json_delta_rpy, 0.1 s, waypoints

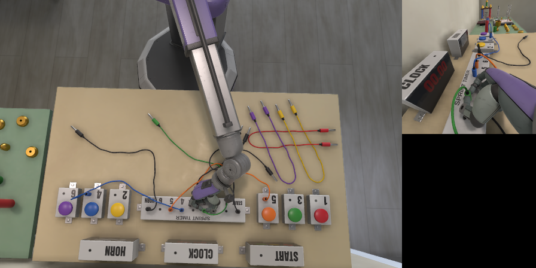R 731 408 51, 58 33 -74, 30 -94 -18, 0, tips 21 36 105, 19 58 102, 7 32 69, -8 29 64, -17 31 56. Base. Camera 719 388 1120, -21 -9 -97, -38 92 0

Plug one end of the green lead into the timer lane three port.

{"arm": {"position": {"x": 2.6, "y": 1.1, "z": -7.4}, "rotation": {"roll": 0.1, "pitch": 0.2, "yaw": 0.0}, "thumb": {"thumb_x": 1.9, "thumb_y": 28.8, "thumb_z": -25.0}, "index": {"index_x": 6.0, "index_y": -25.0, "index_z": -22.9}, "middle": {"middle_x": -0.1, "middle_y": -0.4, "middle_z": -0.8}, "ring": {"ring_x": -0.2, "ring_y": 0.7, "ring_z": -0.8}, "little": {"little_x": 0.8, "little_y": 0.0, "little_z": 1.0}}}
